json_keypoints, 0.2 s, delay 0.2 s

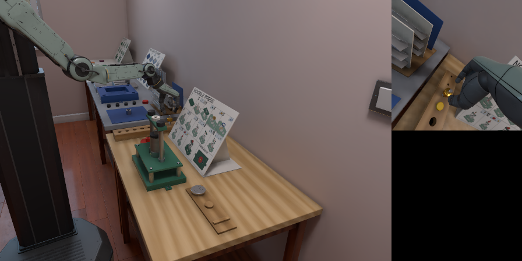R -58 703 879, 1 0 -100, 13 99 0, 25, tips 19 26 148, 20 87 150, 8 53 89, -13 49 79. Base. Camera 1246 85 1397, -78 47 -40, 51 86 3
{"arm": {"points": [-58.5, 703.0, 998.8, -60.7, 680.5, 878.8, -54.8, 725.4, 878.8], "thumb": [19.5, 25.5, 148.4], "index": [19.9, 87.2, 149.7], "middle": [8.2, 52.6, 89.3], "ring": [-13.5, 48.8, 79.5]}, "base": [0.0, 0.0, 0.000]}

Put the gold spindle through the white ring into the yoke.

{"arm": {"points": [-56.4, 703.6, 980.9, -59.5, 682.1, 860.8, -53.6, 726.4, 861.1], "thumb": [18.7, 25.4, 148.4], "index": [19.5, 87.4, 149.6], "middle": [8.2, 52.8, 89.4], "ring": [-13.5, 48.8, 79.6]}}
